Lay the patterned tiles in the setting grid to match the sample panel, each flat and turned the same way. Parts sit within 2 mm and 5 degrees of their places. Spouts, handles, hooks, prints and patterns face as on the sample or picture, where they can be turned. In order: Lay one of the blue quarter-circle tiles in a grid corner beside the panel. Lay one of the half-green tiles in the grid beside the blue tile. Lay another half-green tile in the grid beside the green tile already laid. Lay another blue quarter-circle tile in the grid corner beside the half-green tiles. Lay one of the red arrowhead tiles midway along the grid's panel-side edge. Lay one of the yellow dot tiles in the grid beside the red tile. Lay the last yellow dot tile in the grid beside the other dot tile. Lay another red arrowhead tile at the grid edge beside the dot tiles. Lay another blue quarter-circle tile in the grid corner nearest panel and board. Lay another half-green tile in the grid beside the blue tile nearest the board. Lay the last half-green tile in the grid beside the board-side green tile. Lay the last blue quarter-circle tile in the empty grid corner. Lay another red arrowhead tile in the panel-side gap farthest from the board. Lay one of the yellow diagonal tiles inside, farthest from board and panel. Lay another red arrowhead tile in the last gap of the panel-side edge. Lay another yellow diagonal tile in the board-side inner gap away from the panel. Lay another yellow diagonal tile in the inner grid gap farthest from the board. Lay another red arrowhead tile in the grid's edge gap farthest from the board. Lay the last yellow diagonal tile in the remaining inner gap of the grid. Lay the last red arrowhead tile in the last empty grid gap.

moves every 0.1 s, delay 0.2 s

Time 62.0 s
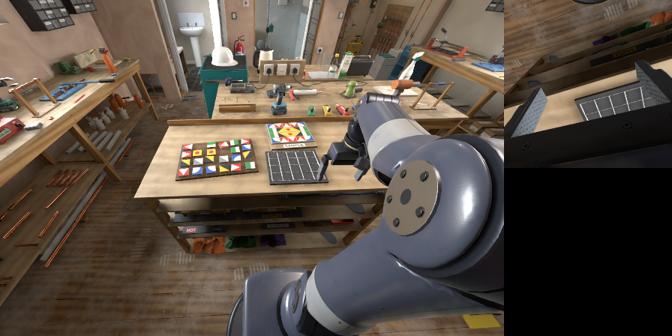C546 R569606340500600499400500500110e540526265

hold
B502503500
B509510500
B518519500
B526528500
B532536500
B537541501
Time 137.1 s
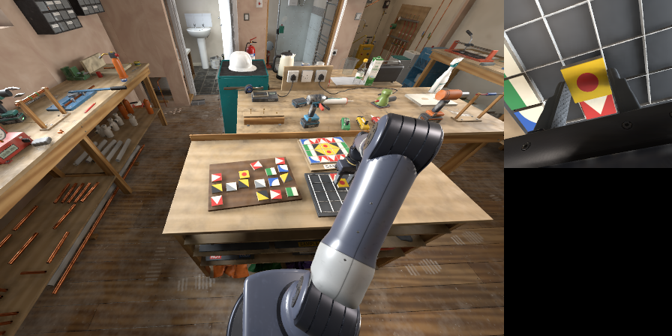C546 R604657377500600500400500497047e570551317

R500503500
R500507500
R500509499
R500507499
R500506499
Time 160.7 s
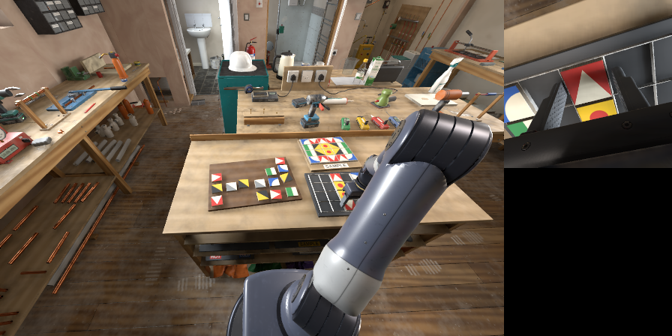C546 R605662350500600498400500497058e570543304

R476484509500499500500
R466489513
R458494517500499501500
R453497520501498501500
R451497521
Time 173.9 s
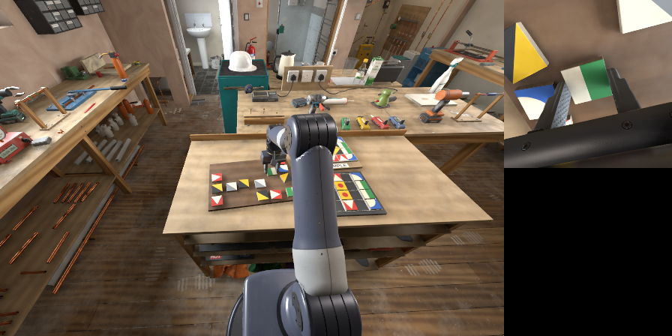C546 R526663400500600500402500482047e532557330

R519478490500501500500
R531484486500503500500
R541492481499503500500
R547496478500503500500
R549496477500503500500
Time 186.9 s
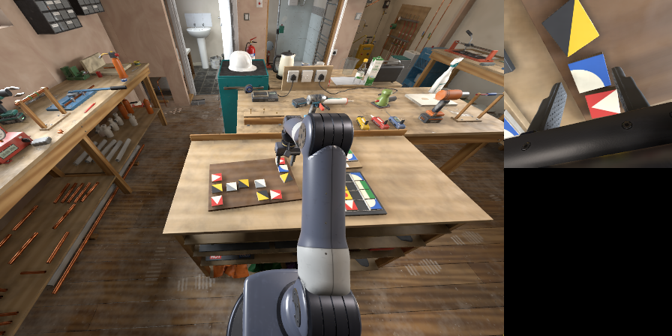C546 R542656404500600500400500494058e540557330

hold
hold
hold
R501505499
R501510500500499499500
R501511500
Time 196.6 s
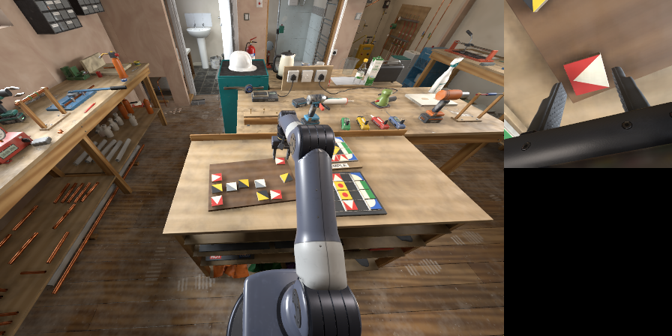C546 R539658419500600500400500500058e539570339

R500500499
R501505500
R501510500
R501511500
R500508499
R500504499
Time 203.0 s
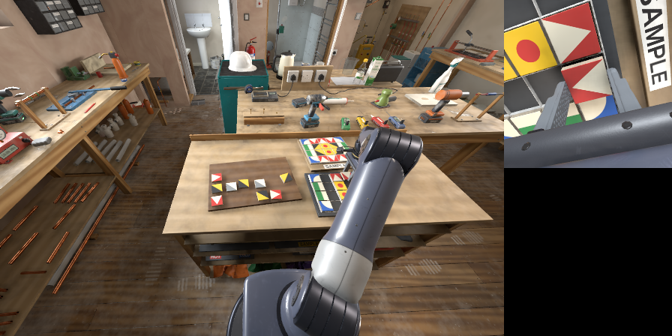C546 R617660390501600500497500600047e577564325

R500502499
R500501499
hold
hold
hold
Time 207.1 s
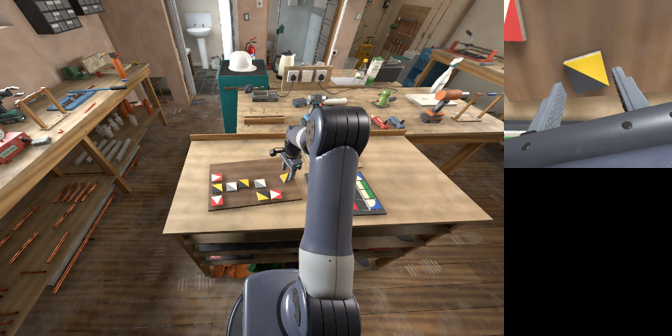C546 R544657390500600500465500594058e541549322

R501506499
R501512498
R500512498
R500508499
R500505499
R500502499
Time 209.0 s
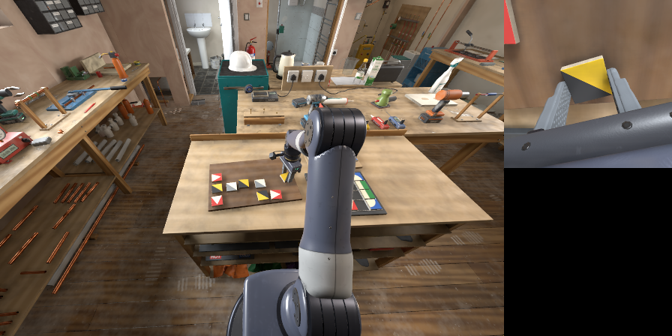C546 R544660390500600500465500594047e541550323

R531483489500504500500
R539491486500504500500
R546496484500505500500
R549498483500505500500
R550499482500505500500
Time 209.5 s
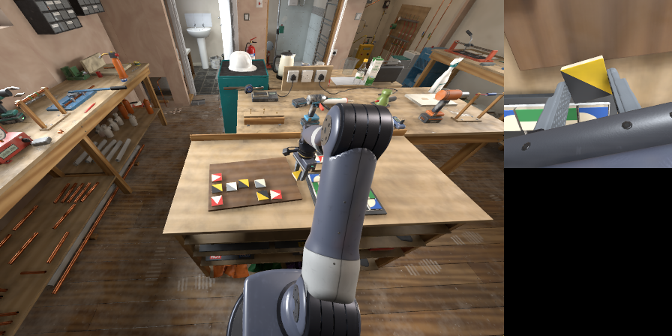C546 R559653385500600500471500596047e547546318

R549498482500505499500
R549498483500505499500
R550498482500506500500
R549498482500506500500
R550498483500505499500
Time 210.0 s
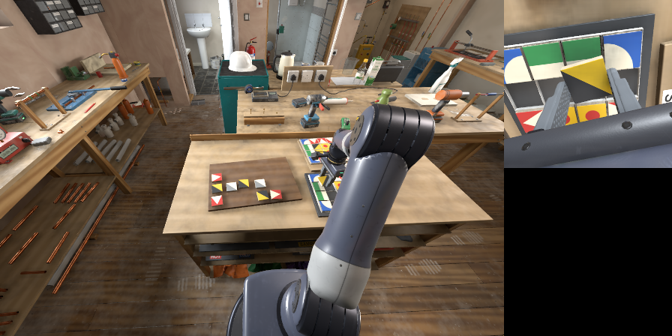C546 R586653375500600500481500598047e559544313

R547499484500505499500
R543500484500505500500
R537503486500505500500
R529508489500505499500
R518510493500504499500
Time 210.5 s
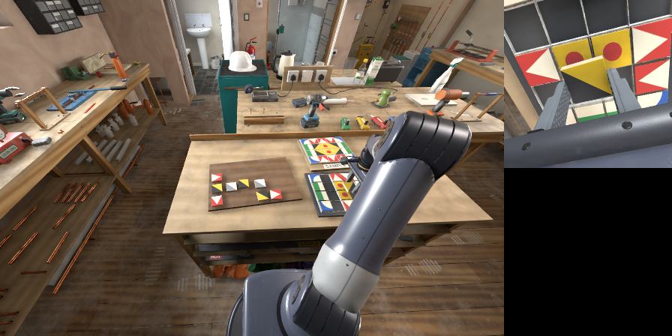C546 R611653367499600501491499600047e571546310

R508510497500503500500
R503507499
hold
hold
hold
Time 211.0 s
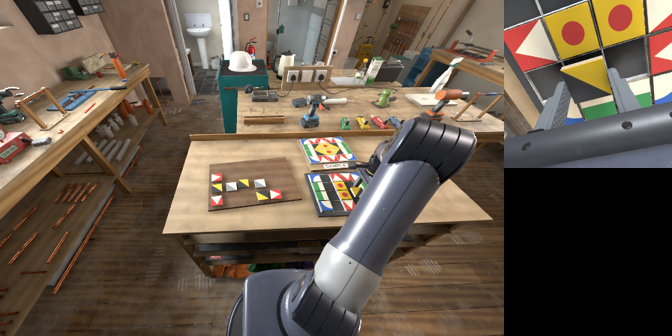C546 R618658364500600500496500600047e576550310

hold
R499499499
R498499499
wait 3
R500503500500500499500
R500507499
R500509499
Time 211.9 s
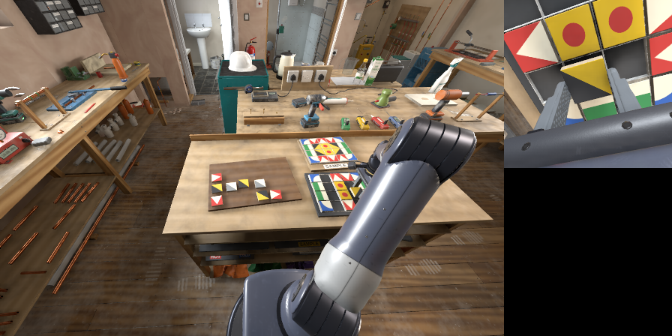C546 R618657364500600500496500600047e576549310

R500508499
R499505499
R499503499
R500502500
R500502500
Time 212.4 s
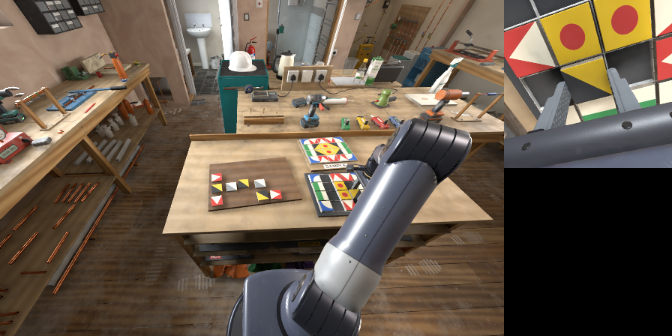C546 R618662364500600500496500600047e577551312

R499501499
hold
hold
R499499499500500500511
hold
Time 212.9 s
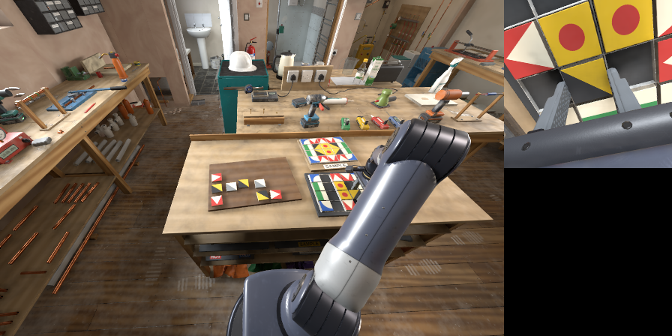C546 R618663364501600500496500600047e577551312

hold
hold
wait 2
R498493500
R495486499
R486483499
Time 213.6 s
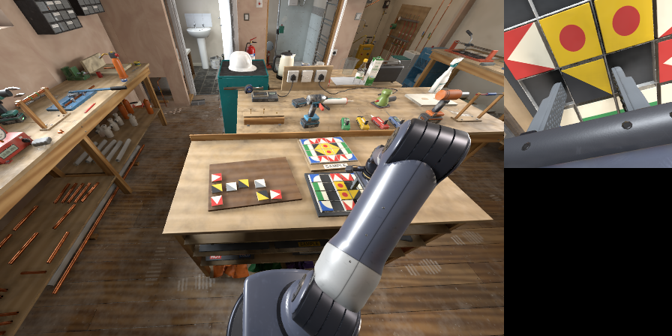C546 R618662364501600500496500600058e577551312

R475484498500499500500
R463489498
R455494497500498500500
R449497497
R446498497500499501500
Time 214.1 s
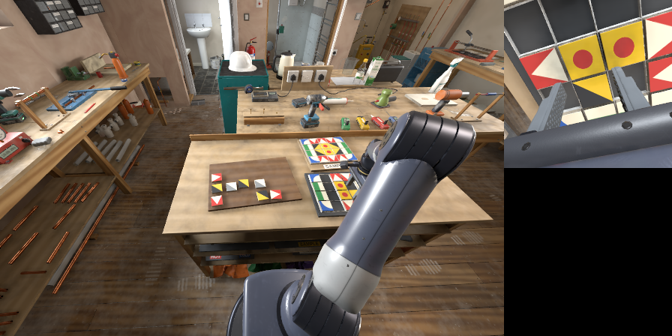C546 R605655364501600500495500600058e567543308

R445499497500498501500
R446499497
R446498497500499500500
R446498497500498500500
R445499497500498501500
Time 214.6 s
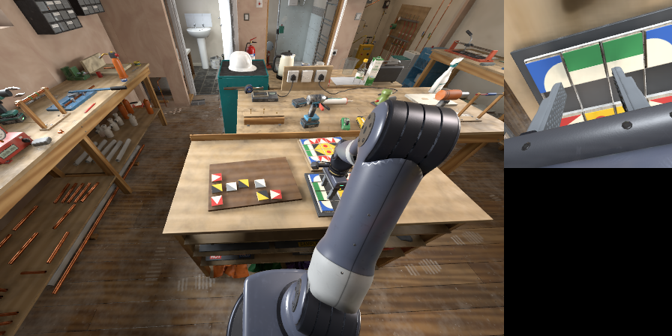C546 R578655362501600500492500600058e555538305

R445499496
R446498497500498501500
R446498497
R446498497500499501500
R445498497500498501500
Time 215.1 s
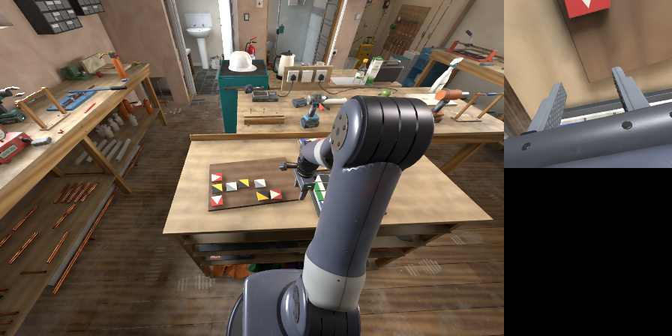C546 R549654361501600500489500599058e542535302

R445498497
R445498497500499501500
R446499497500498501500
R446499497
R446498496500498501500
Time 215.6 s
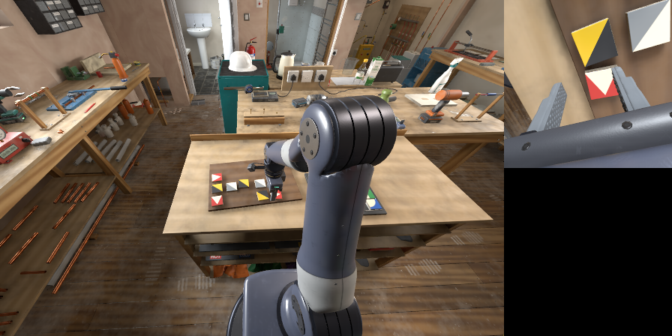C546 R519653360501600500487500599058e530535301

R446498497
R446499497500499501500
R447499497500498501500
R449499496
R453500496500499501500
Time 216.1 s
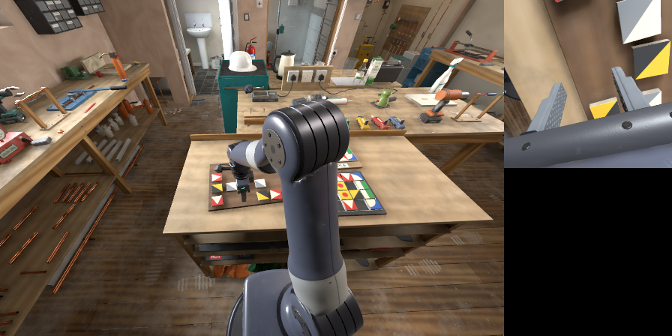C546 R489653358501600500484500599058e518538302

R460504497500498501500
R469509498
R482512499500499501500
R492511500500499501500
R498506500
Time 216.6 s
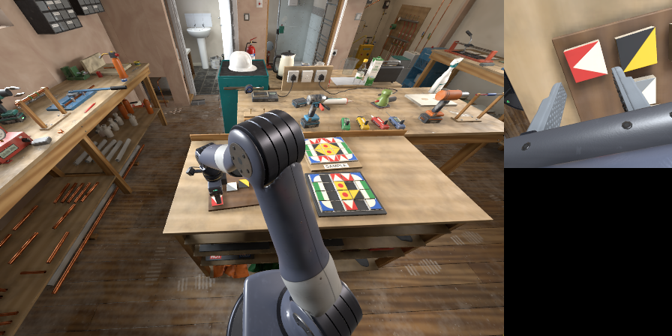C546 R464655357501600500480500598058e504545305

hold
R501499499
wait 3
R502500500
R503500500
hold
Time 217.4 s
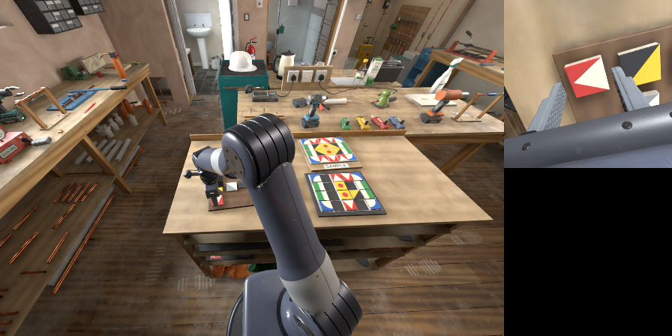C546 R463658357500600500480500598058e503545306

hold
R501499499
hold
R502502499
R503507499
R503510499
R502508499
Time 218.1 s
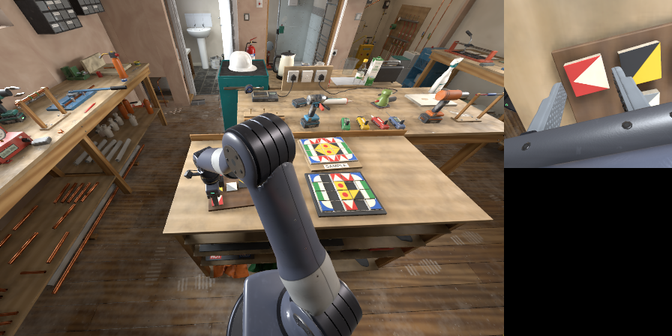C546 R464659357500600500480500598058e503546307

R501506500
R501503500
R501501500
R501500499
R500500499500500500485
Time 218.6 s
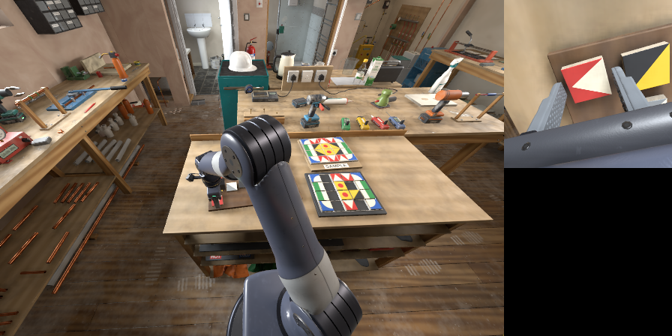C546 R464663357500600500480500598058e502547308

hold
hold
hold
hold
R501499500500500500494
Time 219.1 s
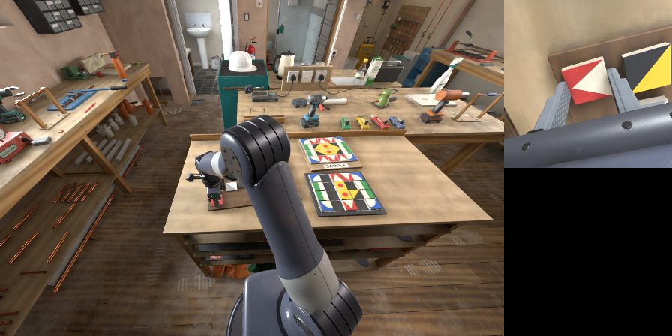C546 R464663357500600500480500598047e502547308

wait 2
R501499499
R501498499
R502492499
R504485500
R512480502500501500500
R522478505
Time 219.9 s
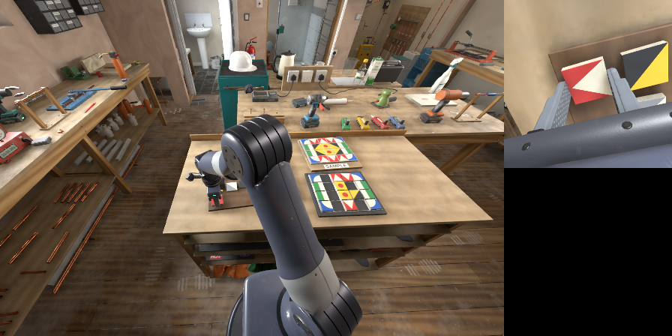C546 R465660357500600500480500598047e504546307

R533484508500501500500
R543492510500502500500
R551497512500502500500
R553498513
R554499514500502499500
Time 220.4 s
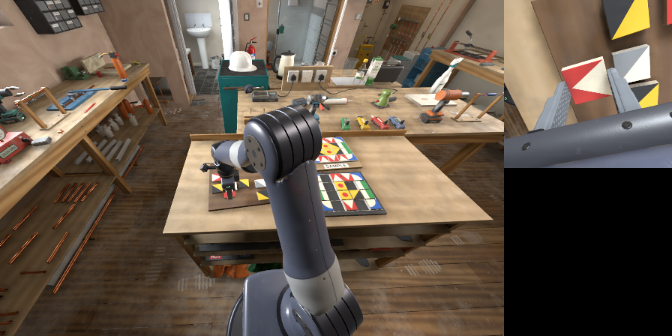C546 R481653361500600500482500598047e512541305

R554499513
R554499513500502500500
R555499513
R555499513501502499500
R554498513501502499500
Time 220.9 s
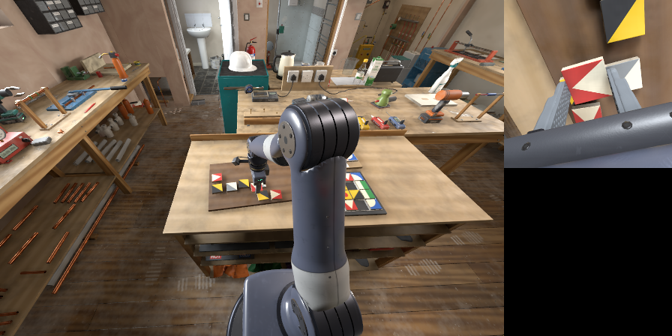C546 R510653369499600500485500599047e525539307

R554498513
R554499513500502499500
R554499513
R553499513500502500500
R553499513500502500500
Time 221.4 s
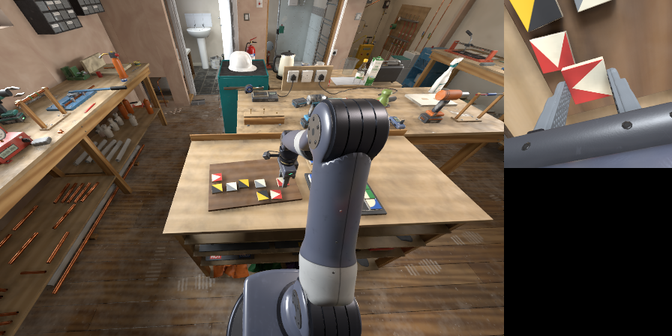C546 R539653376500600500489500599047e538540311

R555499513
R554498512500502499500
R553499512
R550499512500502500500
R548500512
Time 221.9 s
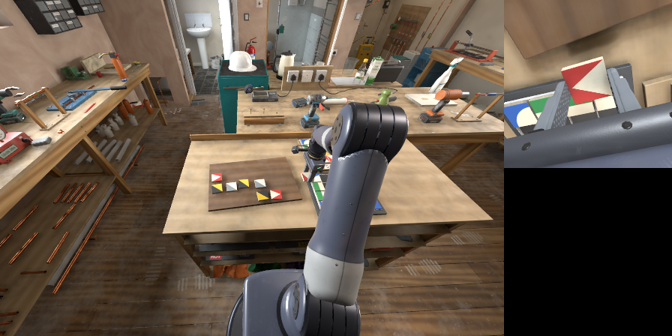C546 R568652383499600500492500600047e551544316

R540504509501502499500
R531508507
R519510504500501500500
R510510502500501500500
R504506500
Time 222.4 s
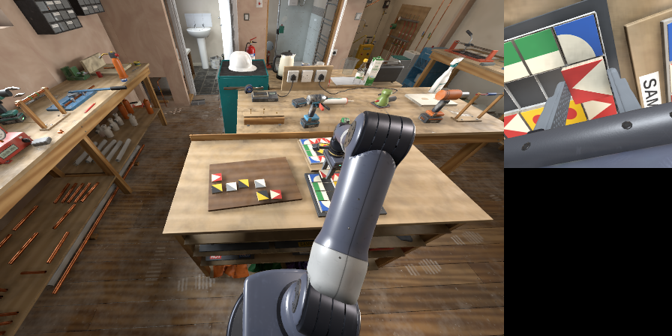C546 R590655389500600500495500600047e562552321

hold
hold
R499499499
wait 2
R499499499
hold
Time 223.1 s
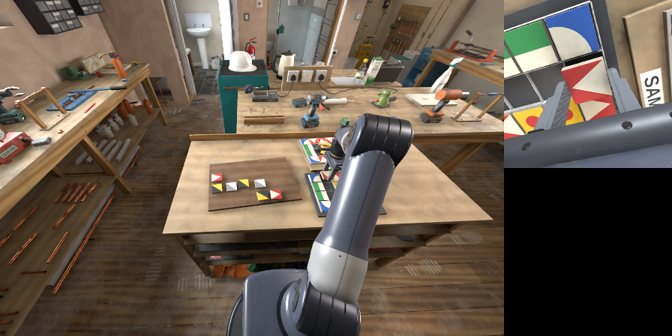C546 R591657389500600500496500600047e564554323

R499499499
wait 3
R500503499
R501507499500501500500
R501508499
R501506499
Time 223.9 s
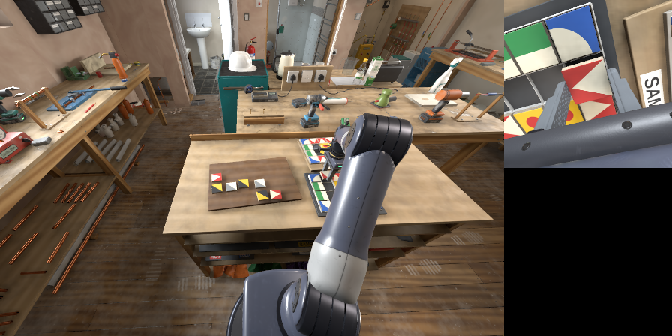C546 R591658389500600500496500600047e564554323

R500505499
R500504499
R500502499
R500501499
hold
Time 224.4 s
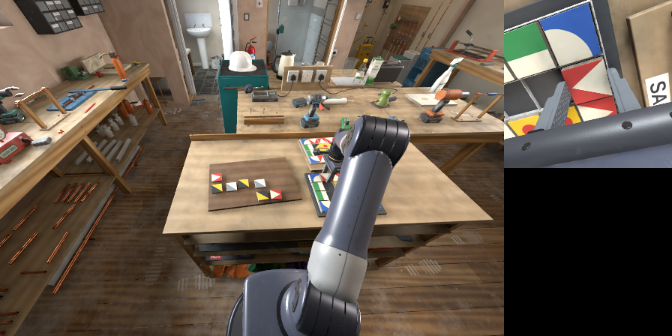C546 R591662389500600500497500600047e564556325

hold
hold
R500499499501500500511
hold
hold
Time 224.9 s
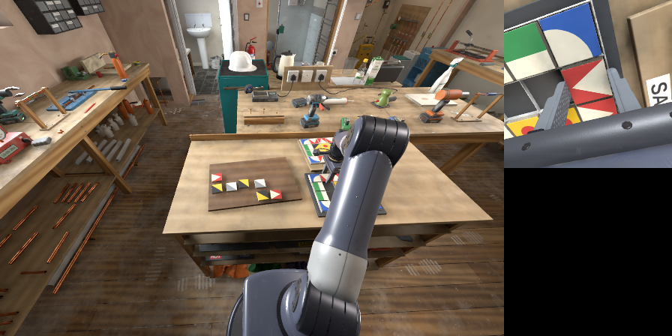C546 R591662389500600500497500600052e564556324

hold
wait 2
R498493499
R495487499
R487483498
R478483497
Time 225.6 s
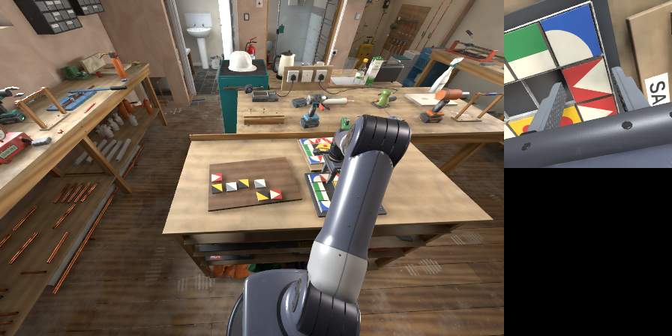C546 R591660389500600501497499600058e564555324

R467488496500499500500
R458494496
R452497496
R450498495499499500500
R449498495
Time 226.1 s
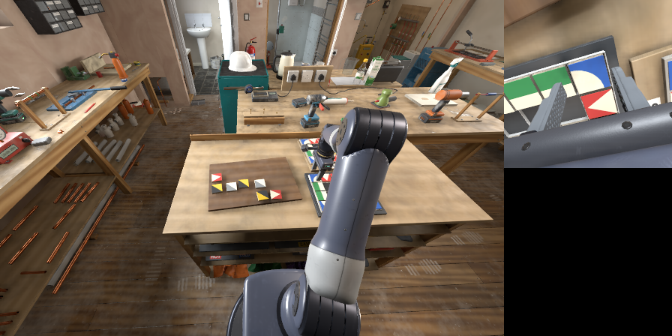C546 R574655387500600501496499600058e556549320

R450498495
R450497495
R450497495500499501500
R450497495
R449498495
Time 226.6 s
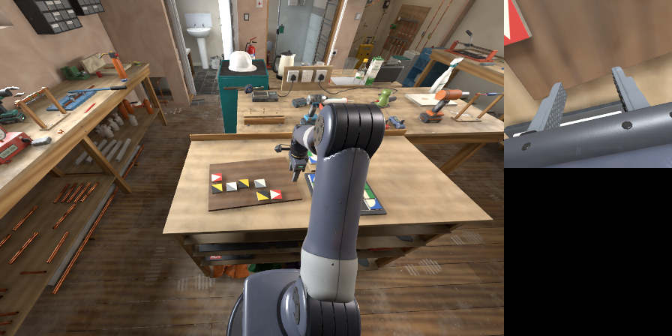C546 R546654385501600500495500600058e543545318

R450498495500499500500
R450498494
R450498495500499501500
R450498495
R452499495
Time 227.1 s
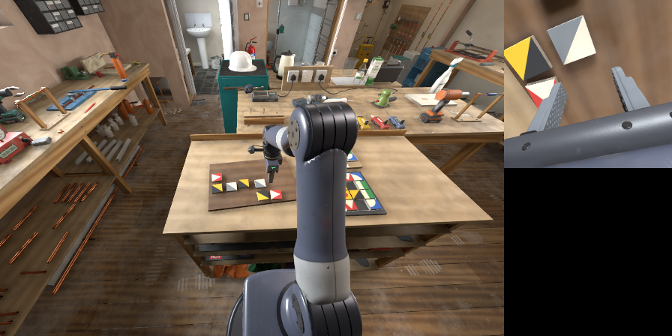C546 R519653383501600500493500600058e531544316

R456500495
R463504496500499501500
R472509497
R484512498
R493510499
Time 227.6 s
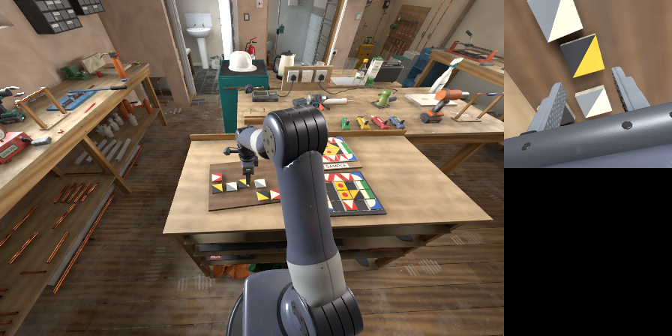C546 R494655381500600500492500600058e518547317

R498506499500499500500
hold
hold
hold
R501499499
hold
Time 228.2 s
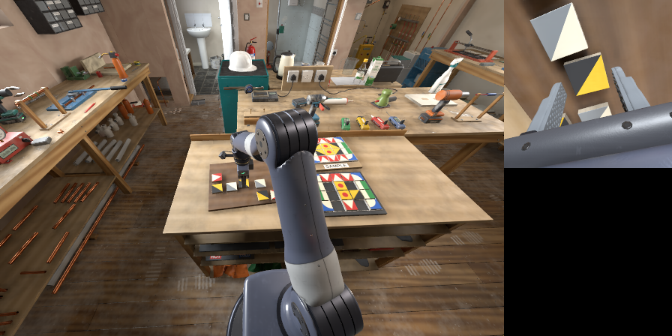C546 R492658381500600500491500600058e516549318

R502499499
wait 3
R501505499
R501510498
R501510498
R501507499
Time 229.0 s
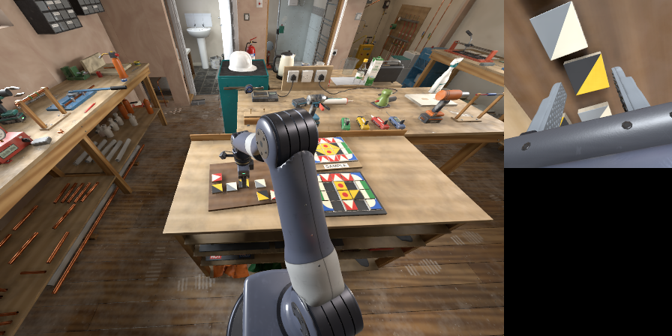C546 R492659381500600500491500600058e516549319

R501505499
R501503499
hold
hold
R501499499501500500485
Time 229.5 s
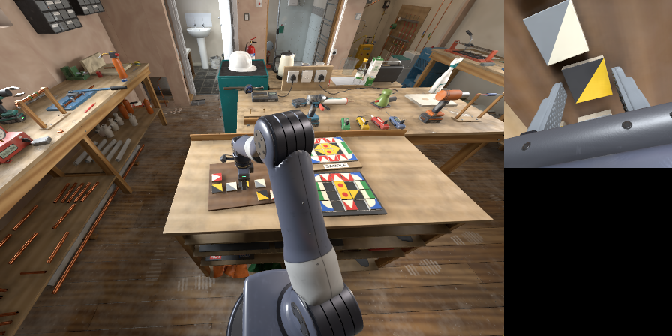C546 R492663381500600500491500600058e516551320

hold
hold
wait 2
R501499500500500500494
hold
hold
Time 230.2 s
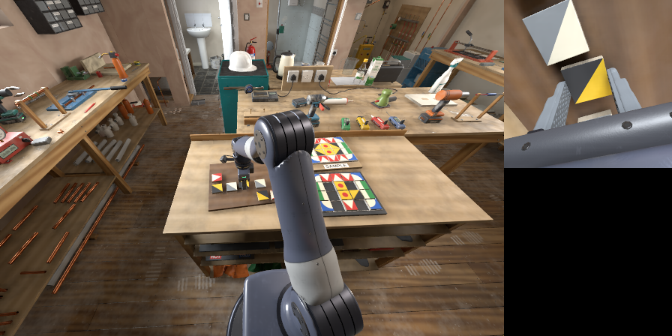C546 R492663380500600500491500600047e516550320

hold
R501493499
R503485498
R511480497
R521479496
R533483494500501500500
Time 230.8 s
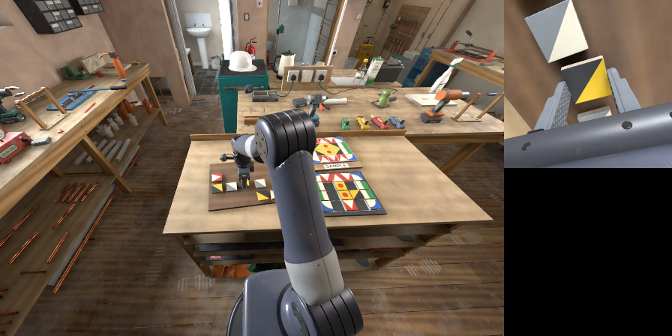C546 R493660380500600500491500600047e516549319

R542491492
R548496492500501500500
R551498491
R553498491
R553498491500501500500
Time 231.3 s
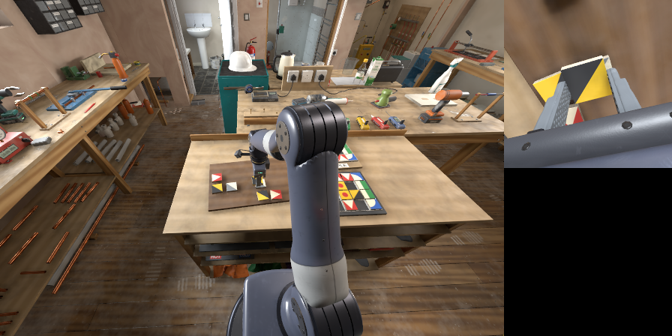C546 R511653377500600500492500600047e526542313

R553498491
R552498490
R553499490499501499500
R552498491
R552498490
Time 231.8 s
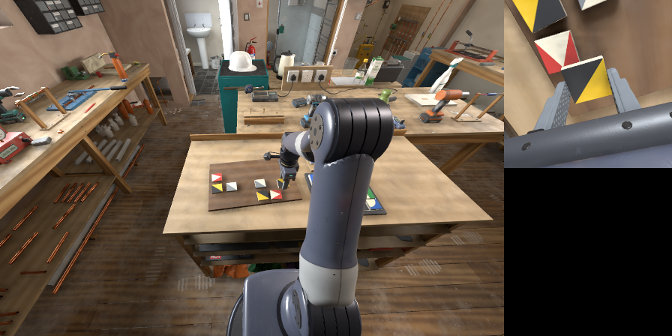C546 R542653372499600500493500600047e541538308

R553498490
R553499490500501500500
R551499491
R549499491
R546500492500501499500
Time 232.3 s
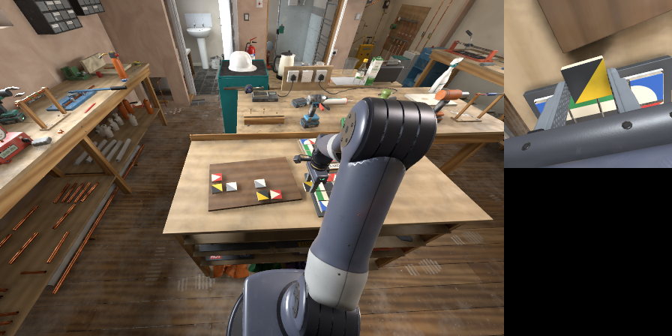C546 R570652367499600500495500600047e553539306

R539504493
R531508494
R519510496
R509510498
R503507499
